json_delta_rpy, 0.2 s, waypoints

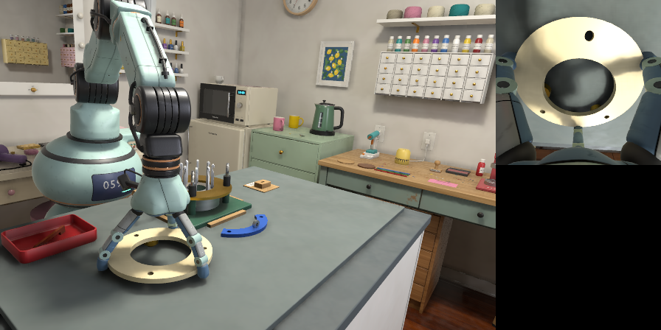R 599 -218 23, 0 0 -100, 38 92 0, 142, tips 0 -92 140, 80 46 140, -81 46 139. Base. Camera 1036 -553 334, -59 76 -25, 78 63 7

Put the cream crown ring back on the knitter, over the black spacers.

{"arm": {"position": {"x": -0.1, "y": -0.2, "z": 0.2}, "thumb": {"thumb_x": 0.0, "thumb_y": 22.7, "thumb_z": 8.0}, "index": {"index_x": -33.5, "index_y": -18.5, "index_z": 10.8}, "middle": {"middle_x": 34.2, "middle_y": -18.5, "middle_z": 11.2}}, "base": {"forward": -0.1, "left": 0.0, "turn_left": 0.0}}
